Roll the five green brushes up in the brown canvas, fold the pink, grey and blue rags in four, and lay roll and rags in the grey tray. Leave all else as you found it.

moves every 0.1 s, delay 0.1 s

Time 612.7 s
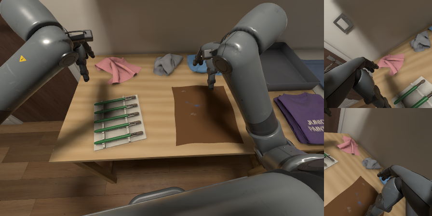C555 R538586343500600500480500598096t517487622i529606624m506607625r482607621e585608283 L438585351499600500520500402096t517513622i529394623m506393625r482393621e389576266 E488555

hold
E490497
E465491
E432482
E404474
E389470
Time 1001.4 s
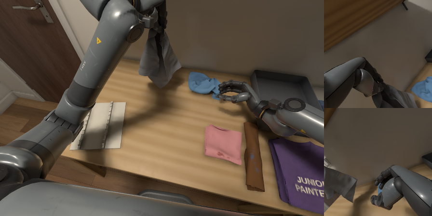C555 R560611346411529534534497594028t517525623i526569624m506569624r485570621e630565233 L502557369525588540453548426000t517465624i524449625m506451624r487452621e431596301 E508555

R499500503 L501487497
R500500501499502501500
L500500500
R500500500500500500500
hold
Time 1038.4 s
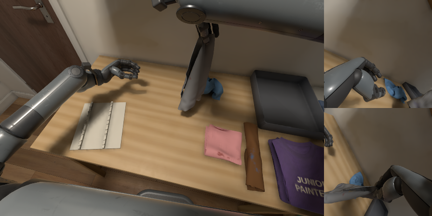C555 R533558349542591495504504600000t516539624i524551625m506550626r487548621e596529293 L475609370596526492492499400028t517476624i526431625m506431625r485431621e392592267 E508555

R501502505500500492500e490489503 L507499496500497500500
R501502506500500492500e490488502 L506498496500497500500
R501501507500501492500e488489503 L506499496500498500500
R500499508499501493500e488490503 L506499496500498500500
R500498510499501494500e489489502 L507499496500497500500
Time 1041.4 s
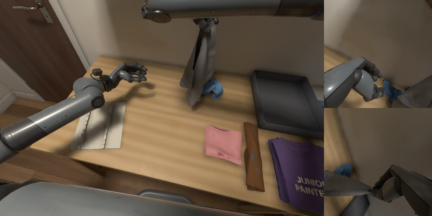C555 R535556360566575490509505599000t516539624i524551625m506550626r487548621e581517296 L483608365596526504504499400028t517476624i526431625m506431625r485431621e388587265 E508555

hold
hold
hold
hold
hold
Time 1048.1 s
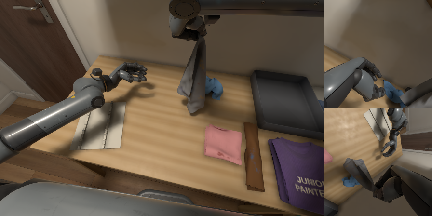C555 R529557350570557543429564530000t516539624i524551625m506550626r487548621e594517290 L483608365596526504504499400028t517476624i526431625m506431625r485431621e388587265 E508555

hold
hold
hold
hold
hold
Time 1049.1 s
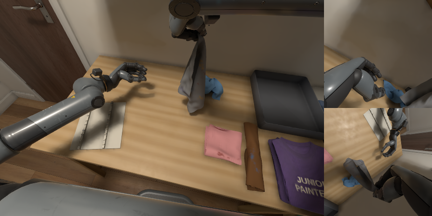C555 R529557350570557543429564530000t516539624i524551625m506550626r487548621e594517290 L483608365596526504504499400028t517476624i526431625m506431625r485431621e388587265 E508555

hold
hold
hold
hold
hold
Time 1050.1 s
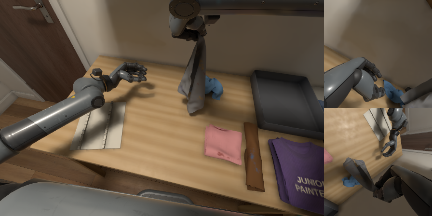C555 R529557350570557543429564530000t516539624i524551625m506550626r487548621e594517290 L483608365596526504504499400028t517476624i526431625m506431625r485431621e388587265 E508555

hold
hold
hold
R499502498500504500500 L501500498
R498504496500508500500 L501501497500499500500
R497504496500510500500 L501501497500498500500
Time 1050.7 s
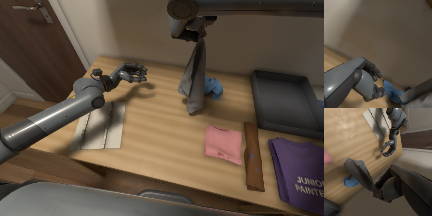C555 R529558349572557539431564534000t516539624i524551625m506550626r487548621e592516290 L483608364596526504504499400028t517476624i526431625m506431625r485431621e389589264 E508555

R498504496500510500500 L500501497500498500500
R498505495500510500500 L500501497500498500500
R498505495500511500500 L501501496500498500500
R498504496500510500500 L501501496
R498504496500510500500 L501501496500498500500
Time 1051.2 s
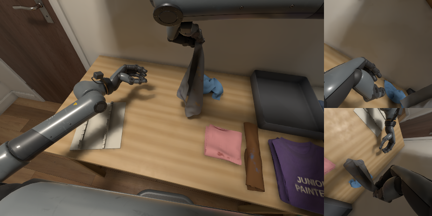C555 R528560346579557524439564547000t516539624i524551625m506550626r487548621e588516293 L484608362596526507508499400028t517476624i526431625m506431625r485431621e392595259 E508555

R497504498500510500500 L501501496500498500500
R498503499500510500500 L501502496500497500500
R498502500500510500500 L501502496500497500500
R498502500500509500500 L501502496500497500500
R498502500500509500500e491497502 L501501496
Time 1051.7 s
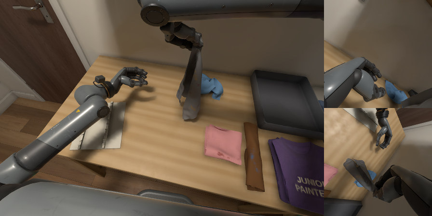C555 R527562345582557508449564558000t516539624i524551625m506550626r487548621e583517295 L484609361596526512513500401028t517476624i526431625m506431625r485431621e397603252 E508555

R498503500500510500500 L501501496500498500500
R498503500500510500500 L501501496500497500500
R498502500500510501500e491494501 L502502495500497499500
R499502501500510501500e490488498 L502502495500497500500
R499503500500509500500 L501501496500497500500
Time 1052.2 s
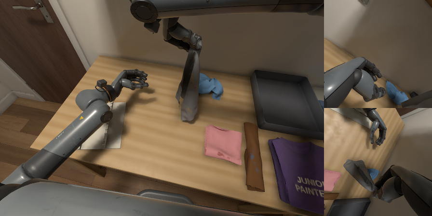C555 R526563345581557492461564566000t516539624i524551625m506550626r487548621e577514296 L485610358595526517518500402028t517476624i526431625m506431625r485431621e403608247 E508555

R498503500500509500500 L501501496500498500500
R499502501500510500500e490494500 L501502496500498500500
R499502502500510500500e488489498 L502502496500497500500
R500500503500510500500 L502501495500497500500
R500499503500510500500 L502501495500498500500
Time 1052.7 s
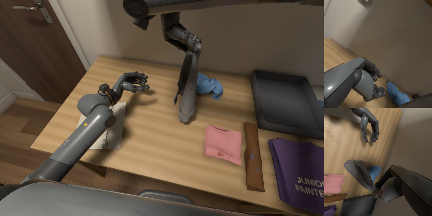C555 R525564345579557477475564572000t516539624i524551625m506550626r487548621e572511296 L486611356594526522523499403028t517476624i526431625m506431625r485431621e409613241 E508555

R500500504500510500500e489495499 L502502495500498500500
R501500505500511500500e487490497 L502502495500497500500
R500499504500511500500e489494498 L502501495500497500500
R500499503500510500500e491499501 L502501495500497500500
R501500504500510500500e490498500 L502502495500497500500
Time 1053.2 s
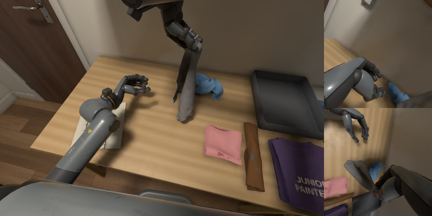C555 R525564347573557461490565576000t516539624i524551625m506550626r487548621e566509296 L487612354593526527528500404028t517476624i526431625m506431625r485431621e415616236 E508555

R501500504501510501500e489495499 L503501496500498500500
R500500504501510500500e490497499 L502502495500498500500
R500500503500511500500e491501502 L502502495500497500500
R501500503500510500500 L502501496
R501500502500506500500 L502501497500499500500
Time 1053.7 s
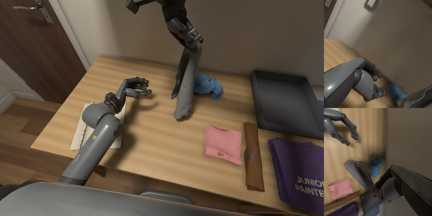C555 R525564349563557448505564576000t516540624i524551625m506550626r487548621e561508297 L488613352591526531532500405028t517476624i526431625m506431625r485431621e421618231 E508555

hold
hold
hold
R500500500
hold
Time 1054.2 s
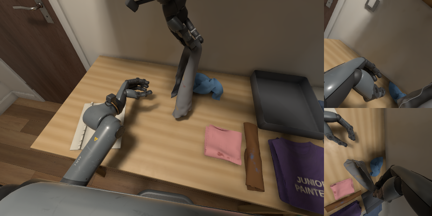C555 R525564349562557447506564576000t516540624i524551625m506550626r487548621e561509297 L488613351591526532533500406028t517476624i526431625m506431625r485431621e422618230 E508555

hold
hold
hold
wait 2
L508501496500498500500
L515502492500497500500
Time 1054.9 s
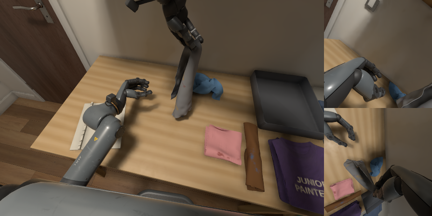C555 R525564349562557447506564576000t516540624i524551625m506550626r487548621e561509297 L488613351591526532533500406028t517476624i526431625m506431625r485431621e425619229 E508555

L518502490500497500500
L517502490500497500500e525503487
L517502491500496500500e521502488
L517503491500496500500e518500489
L517503490500497500500e518499489
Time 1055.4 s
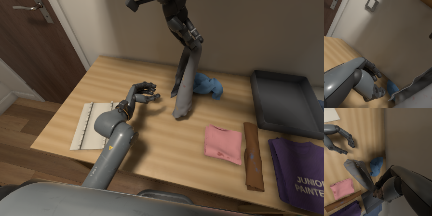C555 R525564349562557447506564576000t516540624i524551625m506550626r487548621e561509297 L497614346589526538540500408028t517476624i526431625m506431625r485431621e438620222 E508555

L516502491500497500500e517499489
L514501495e514499494
L511501498500499500500e510500498
L509502500500498500500e508500500
L508501500
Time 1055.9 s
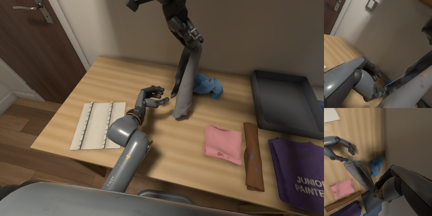C555 R525564349562557447506564576000t516540624i524551625m506550626r487548621e561509297 L505615343587526542544500410028t517476624i526431625m506431625r485431621e445620219 E508555

L508500500500499500500
L508501501500499500500e509501501
L508501503e504502504
L507500504e501502507
L506500505e500502508
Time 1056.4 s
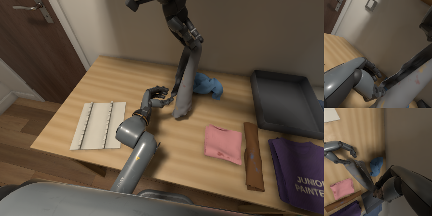C555 R525564349562557447506564576000t516540624i524551625m506550626r487548621e560509297 L509615344586526544545500411028t517476624i526431625m506431625r485431621e449620220 E508555

L506500505e500503509
L507500505e499503509
L506499505e500502509
L503500503e500501505
Le500500502
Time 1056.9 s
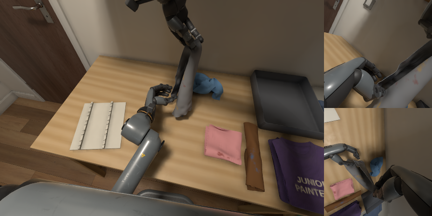C555 R525564349562557447506564576000t516540624i524551625m506550626r487548621e561509297 L513615347586526544545500411028t517476624i526431625m506431625r485431621e449622224 E508555

hold
L500499500
hold
hold
hold
hold
L500500500
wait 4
L501500503t500497500i500502500m500501500e499501504
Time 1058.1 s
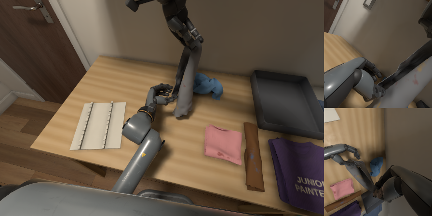C555 R525564349562557447506564576000t516540624i524551625m506550626r487548621e561509297 L513615347586526544545500411028t517476624i526431625m506431625r485431621e449622224 E508555

L502501506t500493500i499506500m500505500r500504500e497502508
Lm500505500e498502506
Lt500495500i499506500m500505500r500504500
L501499500t500495500i499506500m500505500r500504500
Lt500495500i499506500m500505500r500504500
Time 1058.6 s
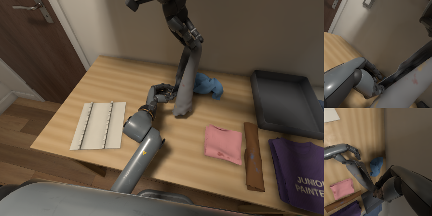C555 R525564349562557447506564576000t516540624i524551625m506550626r487548621e561509297 L513615349586526544545500411014t517468624i525439625m506437625r486436621e448622227 E508555

L500500500t500495500i499507500m500505500r500504500
Lt500495500i499507500m500505500r500504500
Lt500495500i499507500m500505500r500504500
Lt500495500i499507499m500506500r500504500
Lt500495500i499506499m500506500r500504500
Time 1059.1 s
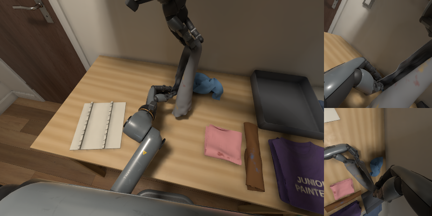C555 R525564349562557447506564576000t516540624i524551625m506550626r487548621e561509297 L513615349586526544545500411000t517462624i524447626m506445625r486442621e448622227 E508555

Lt500493499m500506499r500504500
Lt500496499i500504499r500505500
Lt501490497i499507498m500503499r501508500
Lt502485495i499510497m500504498
Lt502482494i499511496
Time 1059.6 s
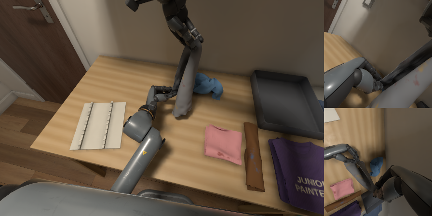C555 R525564349562557447506564576000t516540624i524551625m506550626r487548621e561509297 L513616349586526544545500411000t516462625i524448625m506448625r487451621e448622227 E508555

Li499511496m500505497
Lt503482494
hold
hold
hold
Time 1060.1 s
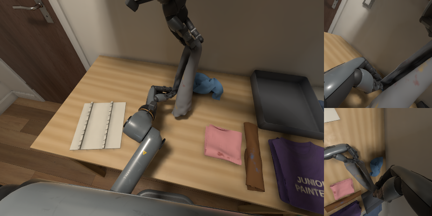C555 R525564349562557447506564576000t516540624i524551625m506550626r487548621e561509297 L513615349586526544545500411000t516461625i524449625m506448625r487452621e448622227 E508555

hold
hold
R503501499503501502500 L497496502500502504500e480502513
R505503499506501505500 L493492504501504509500e461502526
R506504499507501505500 L491491505501504511500e461500529
R506504499507502505500 L491492506501504511500e473498524
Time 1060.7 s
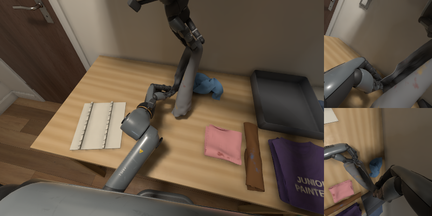C555 R526565349559563450504560580000t516540624i524551625m506550626r487548621e566507295 L511614350585533541542504409000t516461625i524449625m506448625r487452621e436623235 E508555

R507504499508502506500 L492491505501505511500e477497523
R507504498508501506500 L493491505501505512500e476495524
R507504498507501505500 L492491505501505512500
R507503499507502505500 L492491505500504511500
R507504499507502505500 L492490505500504511500
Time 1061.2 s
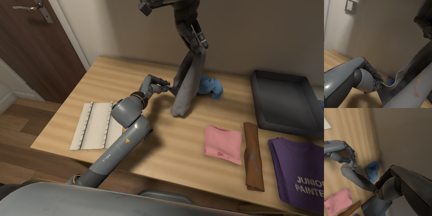C555 R529568348551575458501548588000t516540624i524551625m506550626r487548621e577505291 L506610353579551534532514406000t515461624i524449625m506448625r487452621e423620248 E508555

R507503499507501505500 L492489505501505511500
R507503499507501505500 L492489505501505511500
R507503499508502505500 L492488505501505511500
R508503499508502505500 L492488505501505511500t503483494
R508503500507501505500 L492488505501505511500
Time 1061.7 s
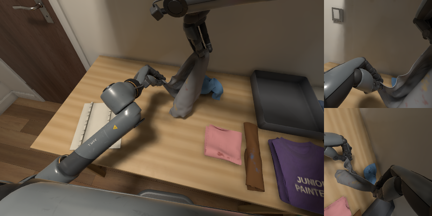C555 R533571348542585469500535594000t516540624i524551625m506550626r487548621e587504286 L502605355569566528519521404000t515461624i524449625m506448625r487452621e413613261 E508555

R507503500507501505500 L492488505500504511500e483482524
R507503499507502506500 L493488505500504511500
R506503500507502506500e514499489 L494487505501505511500
R506503501507501505500 L495487505501505511500
R505503501508501505500 L495486504501505511500
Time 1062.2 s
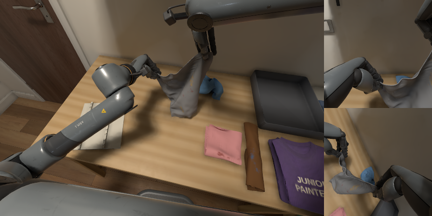C555 R536573349532592480500521598000t516540624i524551625m506550626r487548621e595505281 L497598358556579524506525403000t515460624i524449625m506448625r487452621e405603274 E508555

R505503501508502505500 L495486504501505511500
R506503501507502505500 L495486505501505511500
R505504501507501505500 L495486505501504511500
R505504501507501505500 L495487504500504511500
R505504501507501505500 L496487504500505511500
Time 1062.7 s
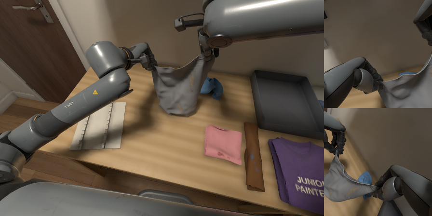C555 R539575350523597493501507600000t516540624i524551625m506550626r487548621e602507276 L494591361540589521492526404000t515460624i524449625m506448625r487452621e402593284 E508555

R504503501508501505500 L497487504501505511500
R503503501508502505500 L498487503501505511500
R502503502507502505500 L498488503501505511500
R502503502507501505500 L499488504501505511500
R501504502507501505500 L499488504501504511500
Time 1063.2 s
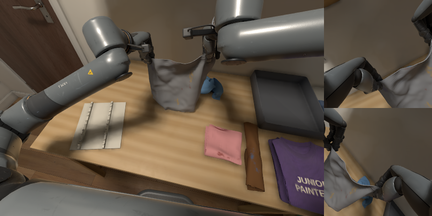C555 R540576351513599506504493600000t517540624i524551625m506550626r487548621e608511273 L491585363523595519477525406000t515460624i524449625m506448625r487452621e403583293 E508555

R502504502508502505500 L499488503501504511500
R502504501508501505500 L499488503501505511500
R502503502507501505500 L498489503501505510500
R501502501 L499493502500503506500
R500500500501500501500
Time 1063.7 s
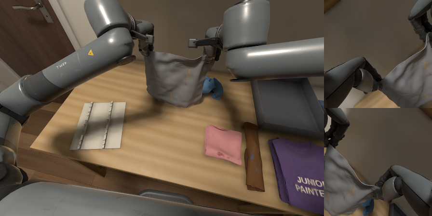C555 R541578353505598520508480598000t517540624i524551625m506550626r487548621e612515271 L490579365505598520465521409000t515460624i524449625m506448625r487452621e404576299 E508555

R500500500
R500500500
hold
hold
hold
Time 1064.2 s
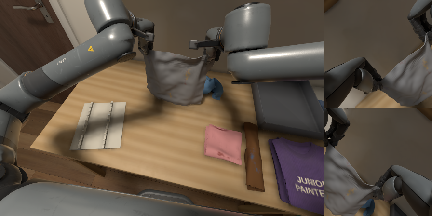C555 R541578353504598520508480598000t517540624i524551625m506550626r487548621e612515271 L490579365505598520465520409000t515460624i524449625m506448625r487452621e405576299 E508555

hold
hold
hold
hold
hold
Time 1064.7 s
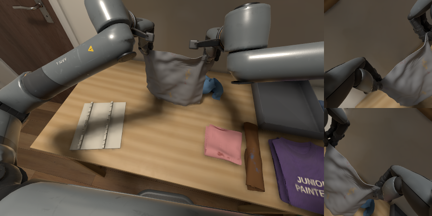C555 R541578353504598520508480598000t517540624i524551625m506550626r487548621e612515271 L490579365505598520465520409000t515460624i524449625m506448625r487452621e405576299 E508555

hold
hold
hold
hold
hold
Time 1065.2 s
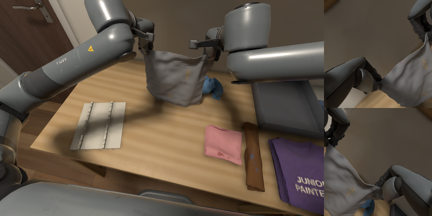C555 R541578353504598520508480598000t517540624i524551625m506550626r487548621e612515271 L490579365505598520465520409000t515460624i524449625m506448625r487452621e405576299 E508555

hold
hold
hold
hold
hold
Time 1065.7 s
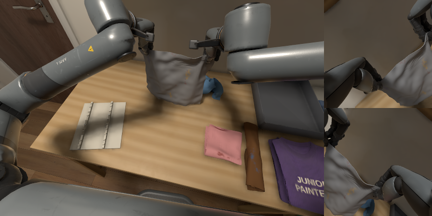C555 R541578353504598520508480598000t517540624i524551625m506550626r487548621e612515271 L490579365505598520465520409000t515460624i524449625m506448625r487452621e405576299 E508555

hold
hold
hold
hold
hold
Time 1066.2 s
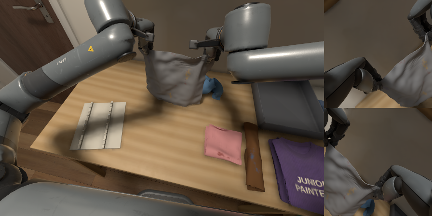C555 R541578353504598520508480598000t517540624i524551625m506550626r487548621e612515271 L490579365505598520465520409000t515460624i524449625m506448625r487452621e405576299 E508555

hold
Re503507502
Re507519504
Re509527505
Re508530505
Re507531505
